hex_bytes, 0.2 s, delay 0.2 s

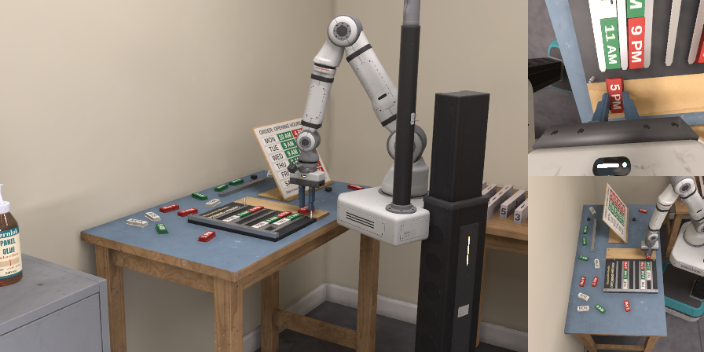R 146 628 2166, -1 100 0, -83 -1 56, 23. Base. Camera 669, 0 24 97, 100 0 0

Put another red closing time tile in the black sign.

8267FF82B80A7F97FFFFF800800800
